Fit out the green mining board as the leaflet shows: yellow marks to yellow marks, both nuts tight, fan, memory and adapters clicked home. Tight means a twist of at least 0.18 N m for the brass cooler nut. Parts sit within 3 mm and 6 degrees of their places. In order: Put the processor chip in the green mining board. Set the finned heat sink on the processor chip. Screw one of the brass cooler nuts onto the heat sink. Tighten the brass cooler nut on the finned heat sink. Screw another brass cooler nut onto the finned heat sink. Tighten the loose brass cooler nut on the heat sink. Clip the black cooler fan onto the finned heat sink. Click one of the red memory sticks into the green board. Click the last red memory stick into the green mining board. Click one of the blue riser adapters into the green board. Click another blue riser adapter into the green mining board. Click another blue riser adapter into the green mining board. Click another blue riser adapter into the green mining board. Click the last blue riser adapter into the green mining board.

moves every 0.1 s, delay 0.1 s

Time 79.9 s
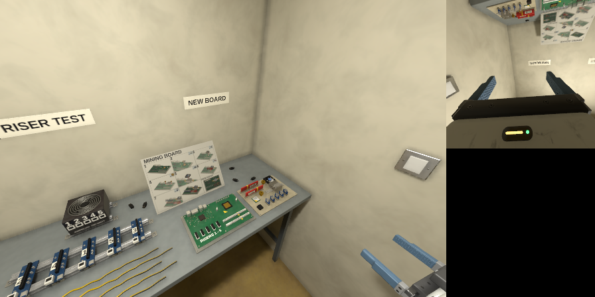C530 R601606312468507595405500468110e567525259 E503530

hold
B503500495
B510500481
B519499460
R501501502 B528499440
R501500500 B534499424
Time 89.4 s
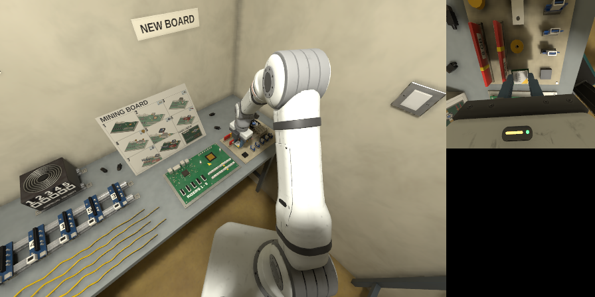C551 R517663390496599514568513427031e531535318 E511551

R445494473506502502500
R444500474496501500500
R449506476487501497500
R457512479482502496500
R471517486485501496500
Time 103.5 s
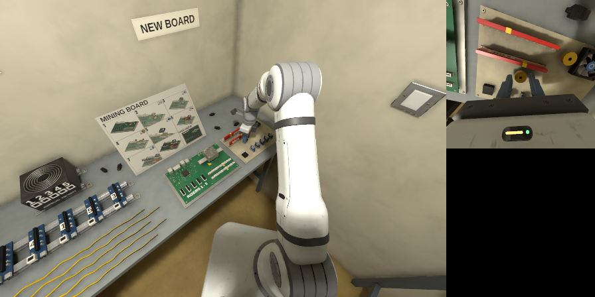C551 R532670403500600500547500588035e538550334 E511551

hold
hold
hold
R500500500500500500487
hold
hold
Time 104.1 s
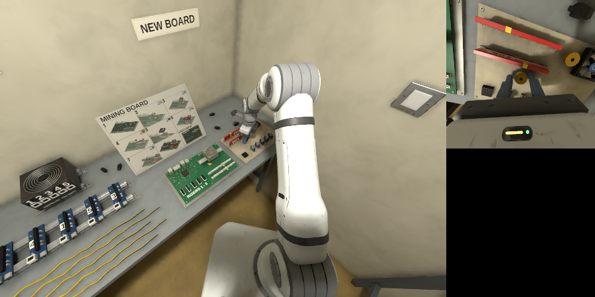C551 R532671403500600500547500588031e538550334 E511551

hold
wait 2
R499488500500499500500
R496477498502496501500
R490468493506488501500
R483468488509480502500
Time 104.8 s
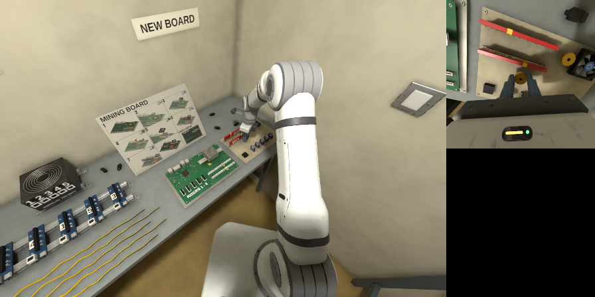C551 R531665402499600502543499590026e538544329 E511551

R476471485512473501500
R473477482513469500500
R470483480513467498500
R470486480512466497500
R469489480510465495500
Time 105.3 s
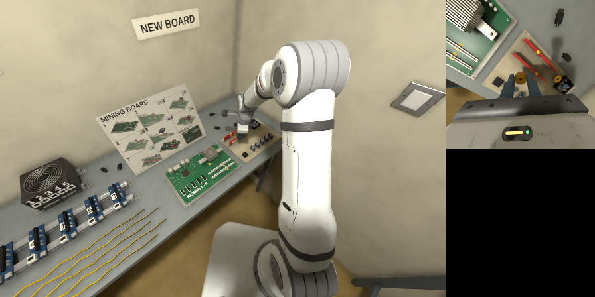C551 R518653394494598521494478597026e534531313 E511551

R469490480509465493500
R468491480507465492500
R468492479505465491500
R468494479503465490500
R468496479502465489500
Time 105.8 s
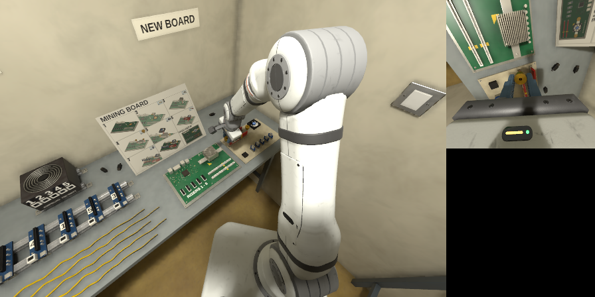C551 R504648385491595529441471575026e530527305 E511551

R468497480500465489500
R469498480497465489500
R469500480495465490500
R469502480493466490500
R470506481491467491500
